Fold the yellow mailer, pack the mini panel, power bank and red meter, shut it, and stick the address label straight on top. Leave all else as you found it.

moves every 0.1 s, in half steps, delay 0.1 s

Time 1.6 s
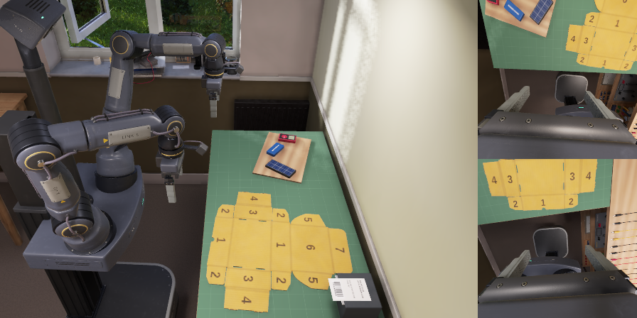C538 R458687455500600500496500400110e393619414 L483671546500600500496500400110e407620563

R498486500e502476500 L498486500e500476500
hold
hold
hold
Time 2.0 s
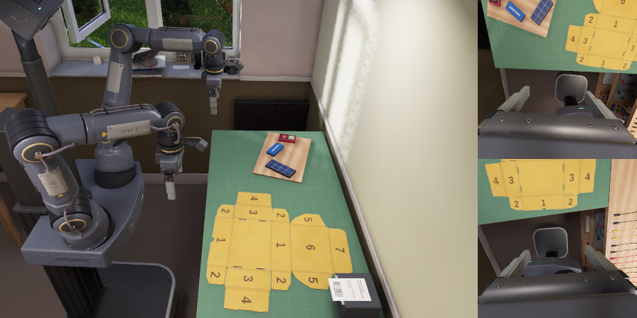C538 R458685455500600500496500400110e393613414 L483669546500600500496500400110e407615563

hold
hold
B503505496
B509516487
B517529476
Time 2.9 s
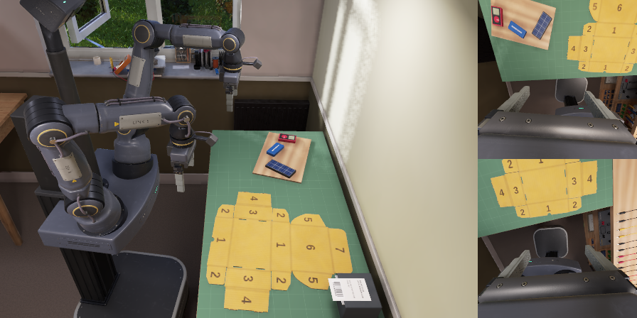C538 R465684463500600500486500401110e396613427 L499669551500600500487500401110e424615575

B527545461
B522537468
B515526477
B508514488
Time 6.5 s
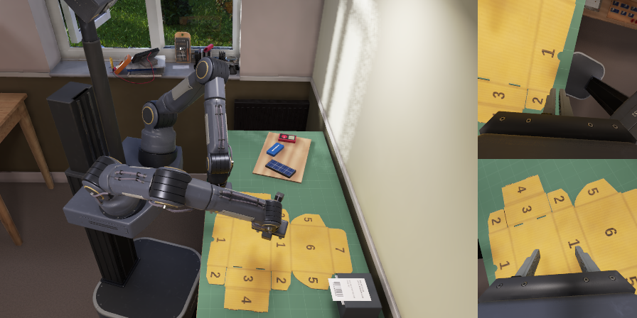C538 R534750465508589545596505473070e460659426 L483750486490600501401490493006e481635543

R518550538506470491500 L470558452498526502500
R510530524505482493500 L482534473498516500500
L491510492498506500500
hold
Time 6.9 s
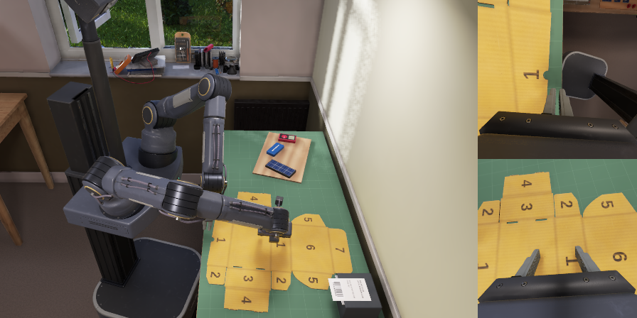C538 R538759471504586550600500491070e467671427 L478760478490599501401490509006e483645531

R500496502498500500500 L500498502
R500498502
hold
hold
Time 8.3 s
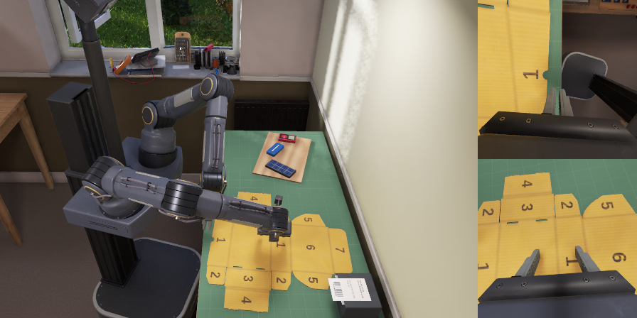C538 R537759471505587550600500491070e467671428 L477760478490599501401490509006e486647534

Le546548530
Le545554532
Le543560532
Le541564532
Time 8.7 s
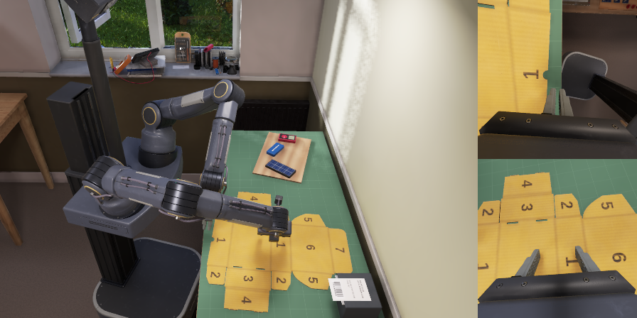C538 R537759471505587550600500491070e467671428 L478760478490599501401490509006e496656541

Le532558524
hold
hold
hold
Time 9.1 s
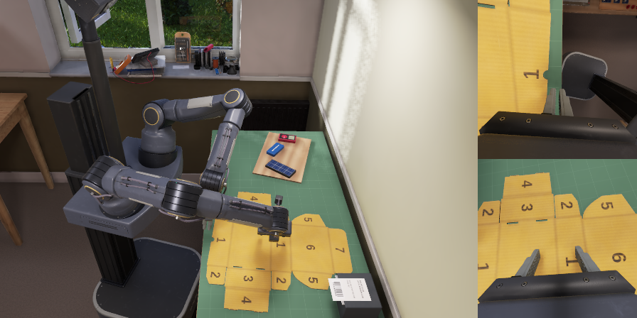C538 R537759472505587550600500491070e467671428 L478760478489599501401489509006e502667545

Re499512494
Re496530479
Re493540472
R498498500500500500500e491544472
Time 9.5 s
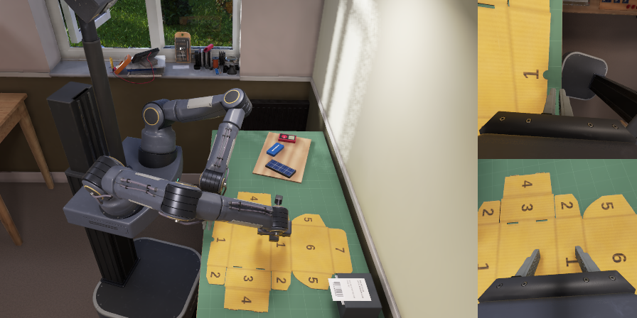C538 R537759472505587550600500491070e466673425 L478760478490599501401490509006e502667545

Re492550474
Re494550479
Re493554481
Re491556482
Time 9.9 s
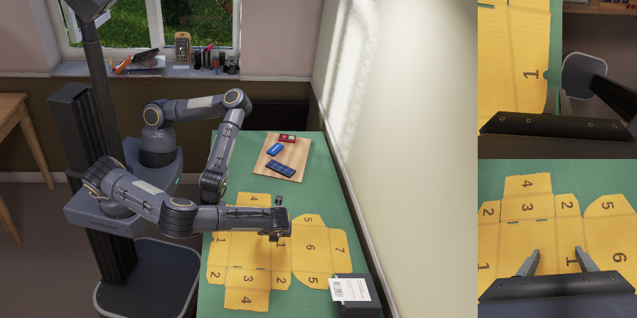C538 R537759471504587550600500491070e464683419 L478760478490599501401490509006e502667545

Re492556486
Re495558493 Le500500500
Re496550497 Le504508503
hold
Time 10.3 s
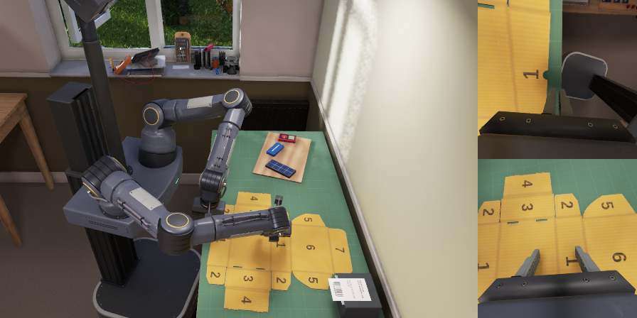C538 R537759471504587550600500491070e462695416 L478760478490599501401489509006e502667545

R500498502
hold
hold
R499518504 L502516500
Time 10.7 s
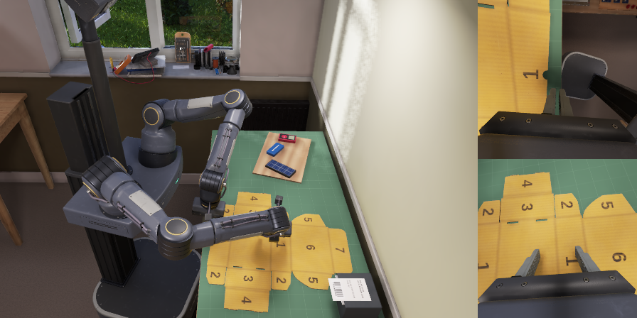C538 R537759471504587550600500491070e462698416 L477760478490599501401489509006e503667546

R501538504 L504530501
R502544502 L504528503
R498536502 L500518502
R498520502
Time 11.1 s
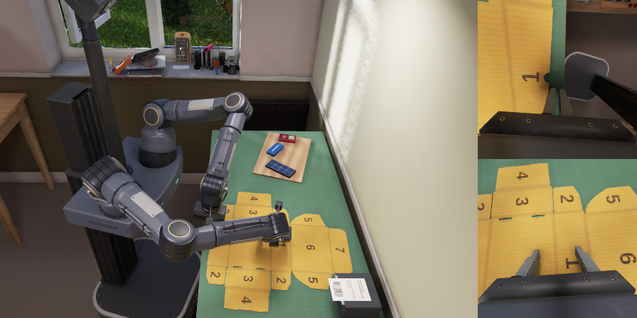C538 R538765472504587550600500491070e462701417 L478765478489599501401489509006e503670544

hold
hold
hold
L502506500
L504514499
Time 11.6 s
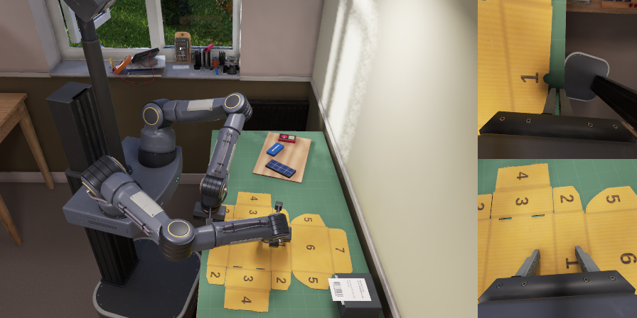C538 R538766472504586551600500491070e462702417 L478766478490599501401490509006e503671544

L511510498
L514502498
L517496497500500502500
L510488500
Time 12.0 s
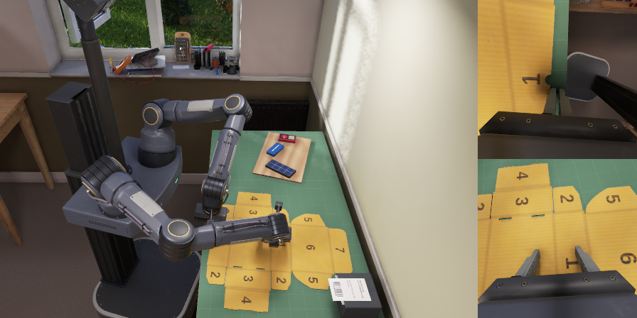C538 R538766472504586551600500491070e463702417 L480767478489599501401489509005e504672544

L510476500499500496500
L514466498498500489500
L521460498496500477500
L529454497496500465500e477442494
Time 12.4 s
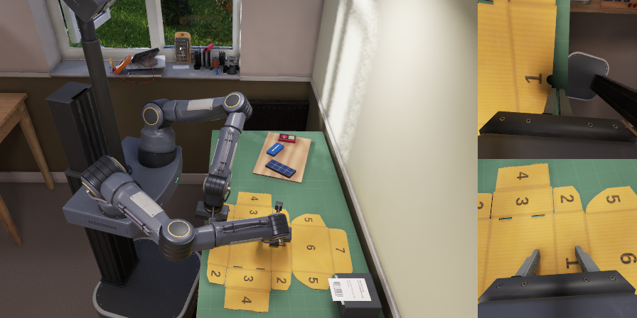C538 R538766472505586551600500491070e463702417 L480763478490599501401490509004e503670545

L541454495495500461500
L556458493495500459500
L572466492495498459500
L585478492495500461500
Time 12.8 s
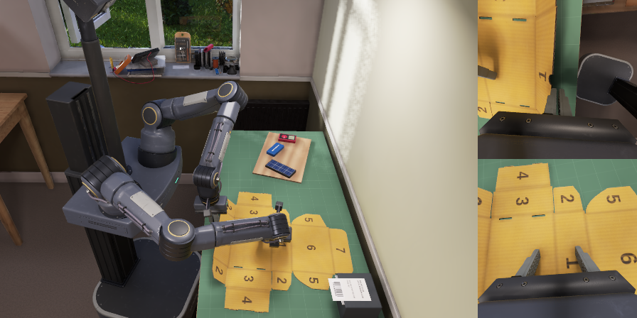C538 R538766471505586550600500491069e463702418 L487754477515599499402515510004e498658543

L585500492496500465500
L576518493497500469500e499512484
L564538495497500481500
L555548497
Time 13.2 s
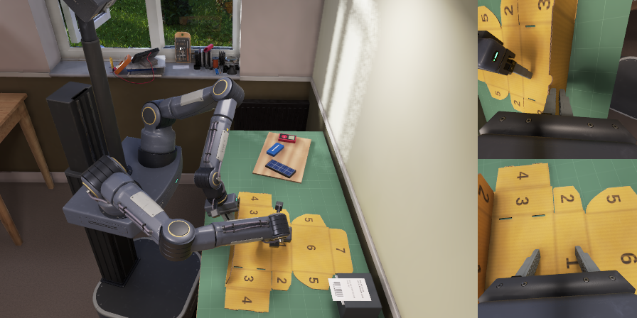C538 R538766471504586550600500491069e463702417 L504753475539592496408539509006e495655540

L535538500500500498500
L511520504500498498500
L483500515492486497500
L454478531487474496500
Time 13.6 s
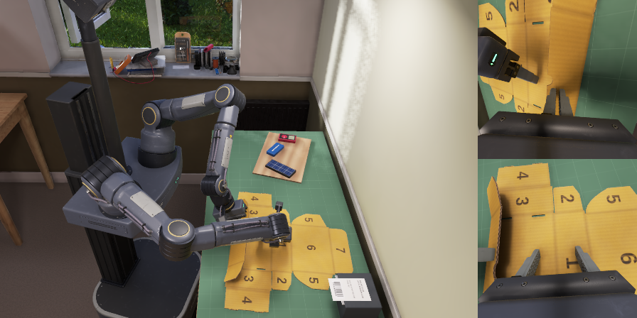C538 R538766471505586550600500491069e463702418 L510759475543590496410543508006e497659539

L435474550484466499500
L433482559484466501500e493472519
L436498564484466501500
L446510566483466503500
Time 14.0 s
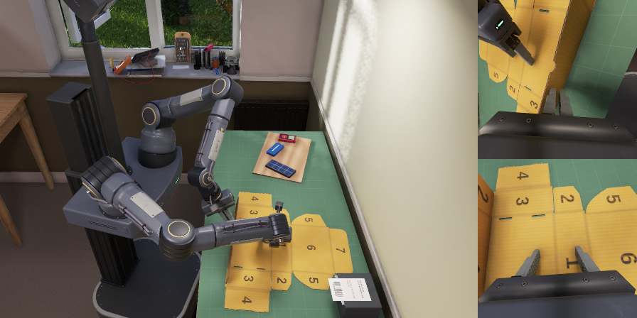C538 R538766471504586551600500491069e463702417 L498755483545589495412544483006e494652541

L460514564483468503500
L478510557481472503500
L489512551481476503500
L497514550481476505500
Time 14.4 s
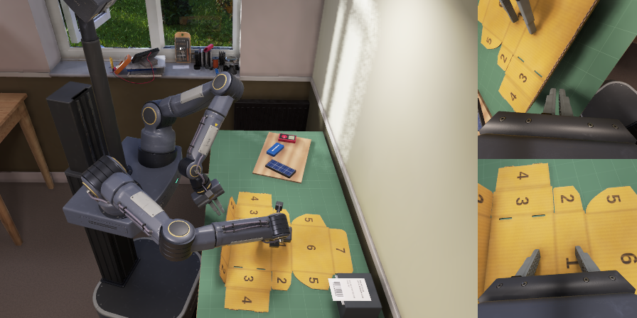C538 R538766471504586550600500491069e463702417 L490757496545589494418539458006e495650546

L506518548481476505500
L514522545481476503500
L521524540481476503500
L524522535483476503500
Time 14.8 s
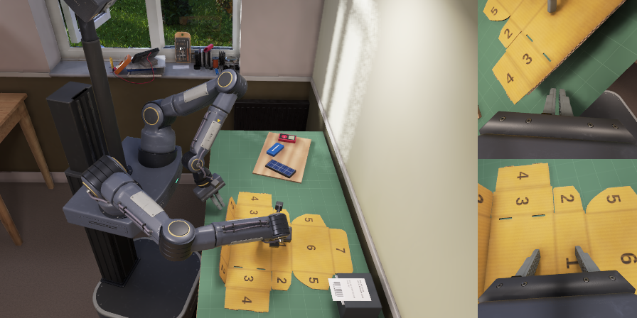C538 R538766471504586550600500491069e463702417 L491761507544589489427529439006e499653555

L516514523489484502500
hold
L498500500
hold
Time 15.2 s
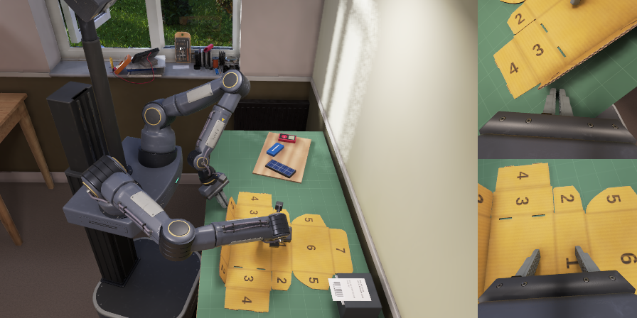C538 R538766471504586550600500491069e463702417 L495764511544589487434522428006e501656562

hold
hold
L500500500
hold
L500500500
L500500500
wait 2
L525496498497494504500
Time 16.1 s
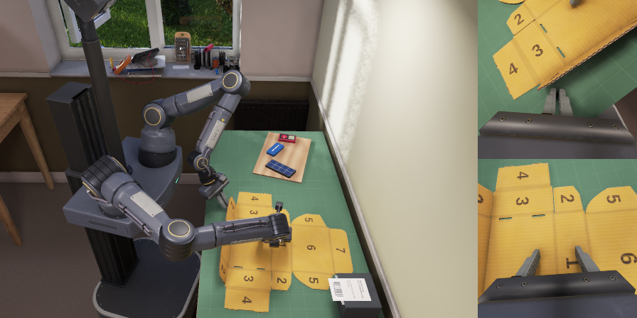C538 R538766471504586550600500491069e463702417 L495764511544589487434523429006e501656562

L549492496495488507500
L560490496493486507500
L558488492492484509500
L557484473490478512500
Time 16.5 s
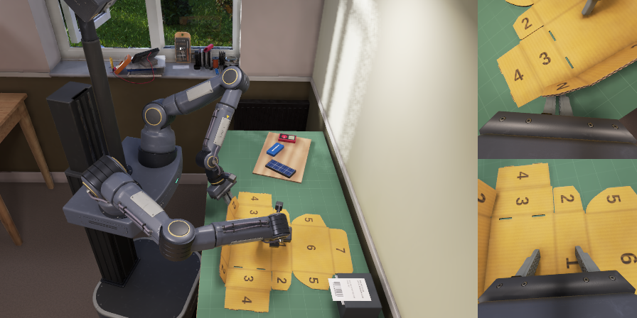C538 R538766471504586550600500491069e463702417 L502763510542590487437519424006e501654567

L551482452489474514500e504506503
L530484430489472514500
L508492416487470516500
L481502420487472516500
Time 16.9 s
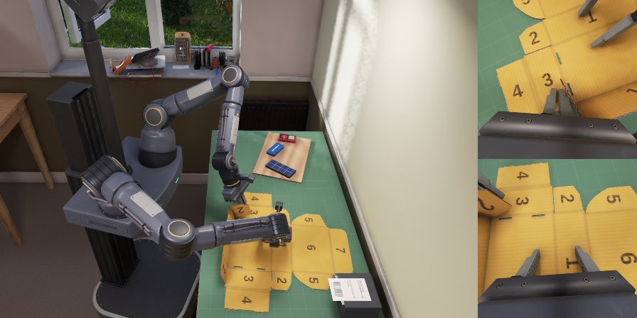C538 R538766471504586550600500491069e463702417 L514760501534593487452506412006e501655567

L463510433487472516500
L462510459487472516500
L475508481487472516500
L487502494487476514500
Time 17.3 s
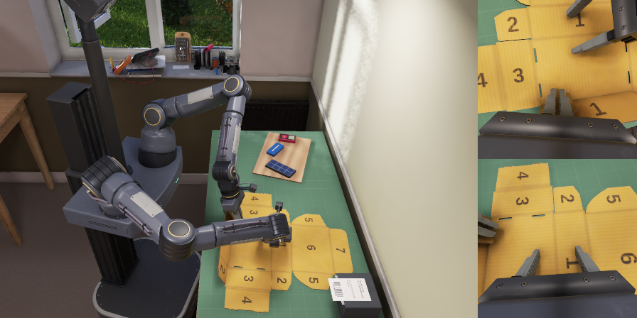C538 R538766471504586550600500491069e463702417 L509761487527595485470494405006e503660558

L496500501490480510500
L521492522495486507500e506506538
L541486542497490506500
L539488557497496504500
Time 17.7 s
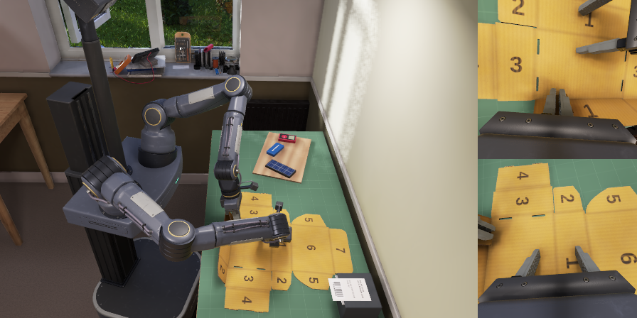C538 R538766471505586551600500491069e463702417 L508761487521596482488484402006e504661562

L529494568500500502500
L538498574507500505500
L551502568517500509500e503512541
L567508556520500512500
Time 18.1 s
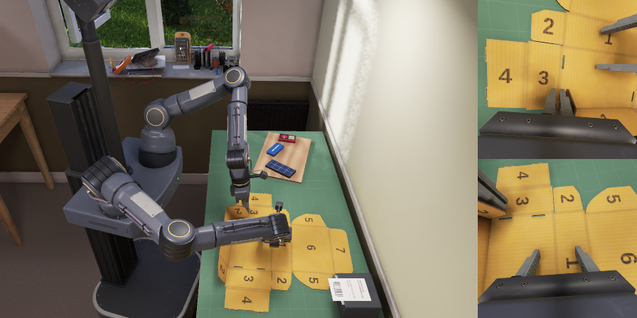C538 R538766471505586550600500491069e463702417 L517760501518597483491485402006e503659575

L577514546520500514500
L583516535520502512500
L584516529520502512500
L585516527520500512500
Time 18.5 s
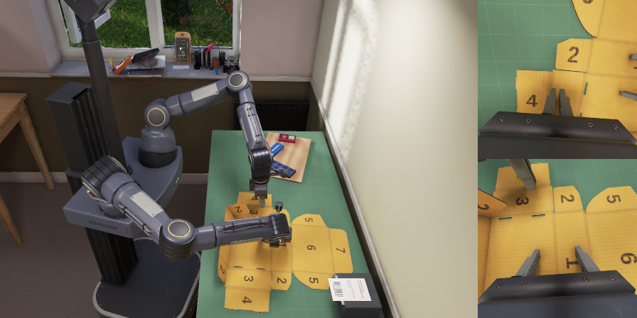C538 R538766471504586550600500491069e462702417 L533762511509600498491498400006e505666577

L579518524519500509500e517556458
L549518511511500506500
L515516496504500501500
L500510490
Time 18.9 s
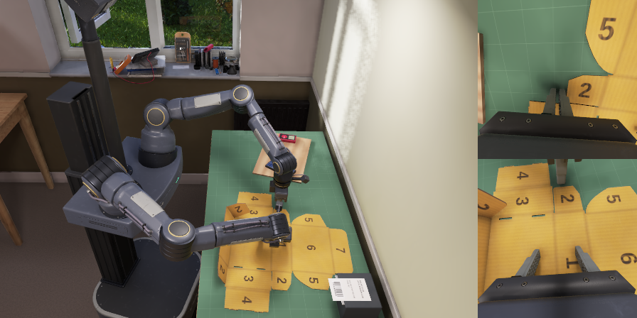C538 R538766471504586550600500491069e462701417 L548766516500600510491510401006e509676570

L498504487
L498496486504500499500
L498488487511500498500
L497476491513500498500
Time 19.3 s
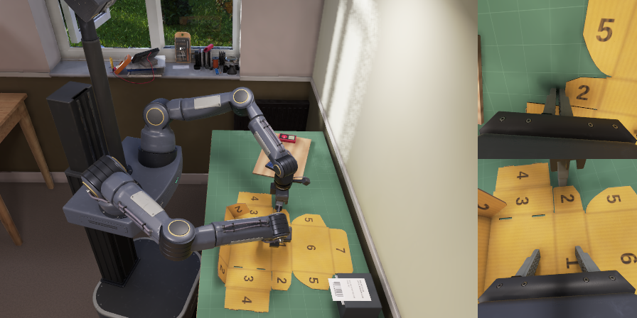C538 R538766471504586550600500491069e463701417 L549767514501599512491512401005e509677567

L498466489509502497500
L497458481494502499500
L497454471480500501500
L495456459467500502500
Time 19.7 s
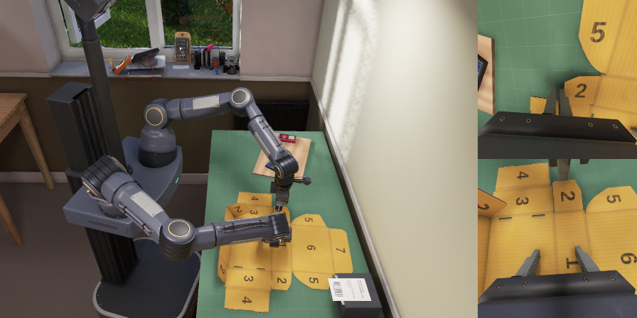C538 R538766471504586550600500491069e463701417 L548761513501598518490518402004e508674563

L493462448461500503500
L492470432459500503500e503510531
L492484419461502503500e505524515
L492508419464518500500e510538504
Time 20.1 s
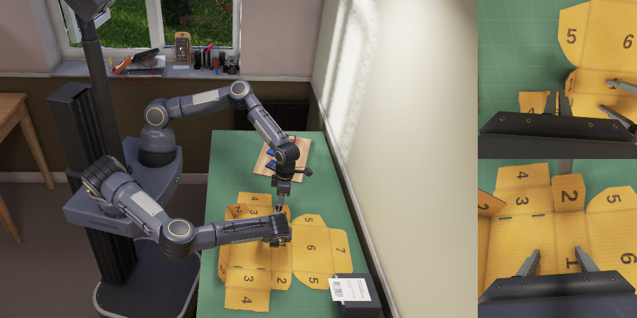C538 R538766471504586550600500491069e463702417 L548752505500600497491497400005e507671570

L492522428468536495500e511548498
L491544435473548489500
L492558442478552486500
L494548464487554483500
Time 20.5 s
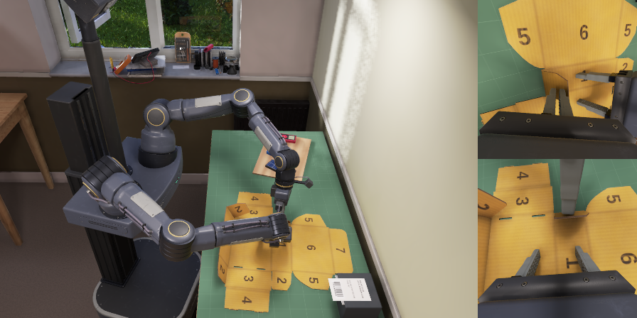C538 R538766471504586550600500491069e462702417 L546757487497596471467472410006e510681569

L495530483493556481500
L497512493496556479500
L500500500498560477500e502518500
L502482514502560478500
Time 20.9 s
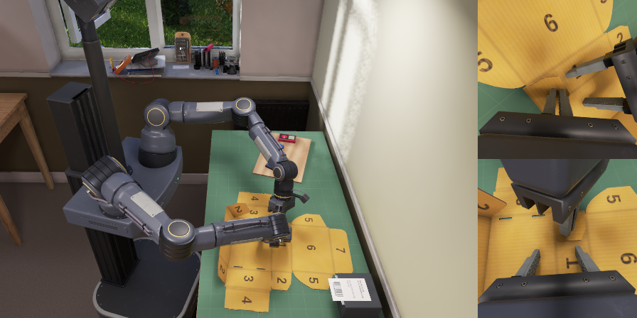C538 R538766471505586550600500491069e462702417 L545764481497594466430473434006e510688567

L503464531506562477500
L504452545510562479500
L505452556516562480500
L505468566521562483500e497476516
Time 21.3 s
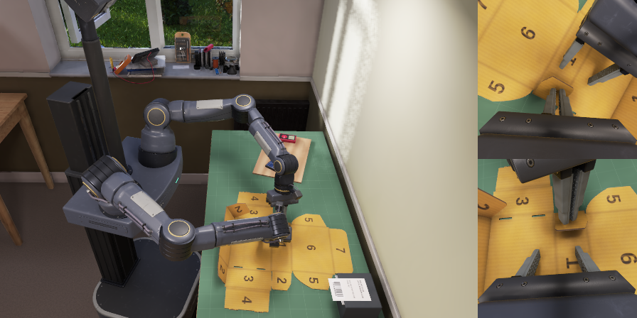C538 R538766471504586550600500491069e462701417 L546758487497596471405489472006e510685571

L505488564522554488500
L503498539514534492500
L502498514
hold
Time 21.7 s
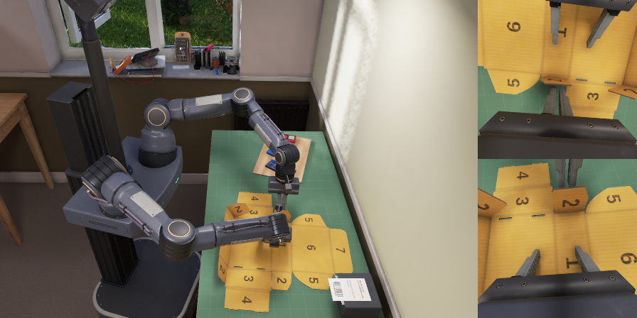C538 R538766471504586550600500491069e462701417 L547754499498599485400500509006e509681574

hold
hold
hold
L498500500
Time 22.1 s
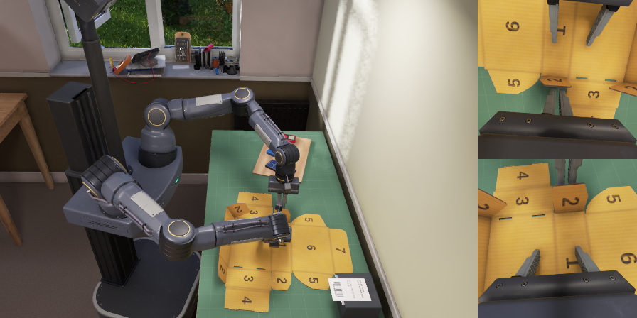C538 R538766471504586550600500491069e462701417 L547753499499599486400500510006e509681574

L496500499
hold
hold
hold
R488476490498500500460 L485460504498500500500
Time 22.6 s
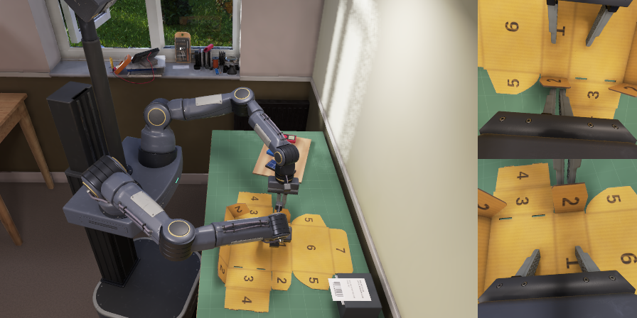C538 R538766471504586550600500491069e462701417 L547754499499599486400500509006e509681574

R478438476498502500460e478468472 L467424502496500501540
R466416462498512498460e456454452 L443434480494500501540
R456426448495522495460e439446443 L425466454494500501540
R446452436495526495460e425452440 L419488439494500501540
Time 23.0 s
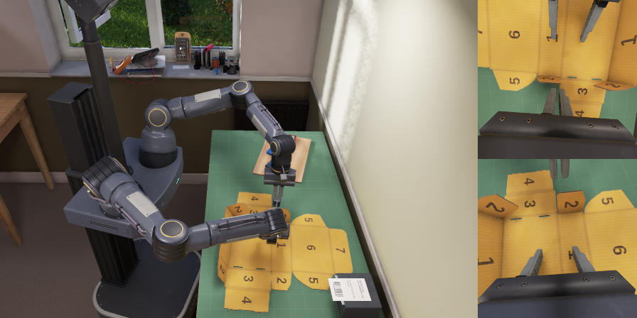C538 R534755467507587549599500487052e457695411 L541743498498598483400500509006e508674578

R436472426495526495471e411460440 L422504436494500501540
R432482423494526497500e408464447 L432532446494500501540
R434480426494526497500e408462458 L444558458494500501540
R432482423495528495500e401466463 L458582470492500501537
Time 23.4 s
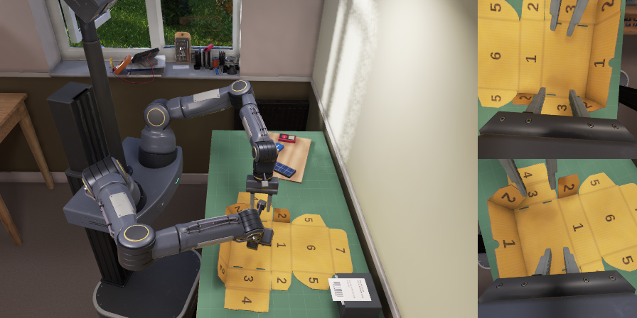C538 R522747451519588543595495468016e438685398 L525744484498598478400500509053e508672572

R434482426495526495500e405462473 L473586481
R431484429494526497500e404462481 L485574491496500501500
R426486436492526497500e402464489 L494554499
R414496455492526497500 L499540504
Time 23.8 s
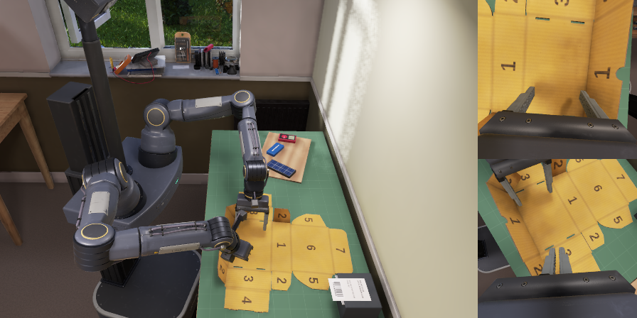C538 R507744434530589534586490449007e416676391 L518762479497597475400500509090e510682568

R404506471494528497500 L500532502
R399514487495528495500 L500520502
R410526493495526495500e419456521
R443554502492526497500e474474512
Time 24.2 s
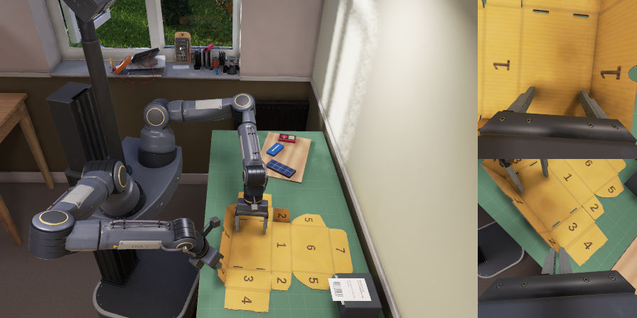C538 R487745427539589522573485434007e394665393 L518766479498596474400500509089e510684568

R485578514494526497500e531504495
R526578523494526497500e570542482
R553568521494526497500e578576473
R563534511500524500500e570558484
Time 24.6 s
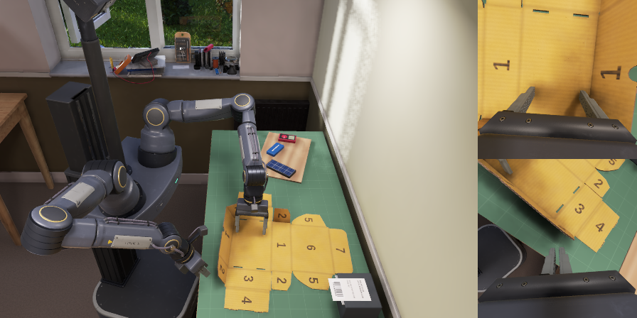C538 R482759429544589510559480421007e396666392 L518766479498596474400500509089e510684568

R561504500505520505500e559522498
R558488496507516507500e552504505
R559486498507514507500e554504507
R560480515510520510500e563504511
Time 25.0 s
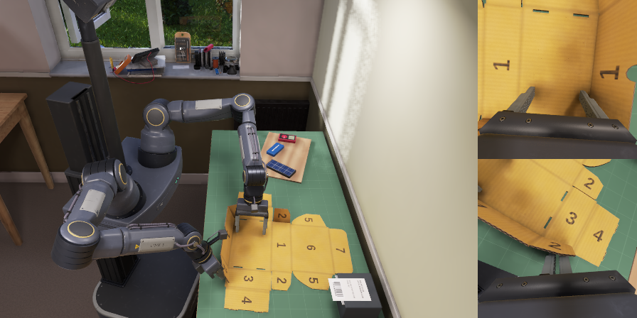C538 R495763430543590506546483413006e410674391 L518766479498597474400500509089e510684568

R558476539514526513500e571504514
R544480564514530513500e572504519
R526490584514530513500e571506522
R499502585514528513500
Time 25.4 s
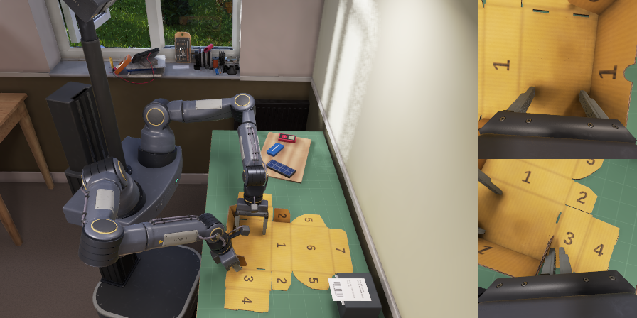C538 R507759437536593507531495405006e425675394 L518766479498597474400500509089e510684568

R479510574516528515500
R473512548516530515500
R477510526516530513500
R486506510514524511500
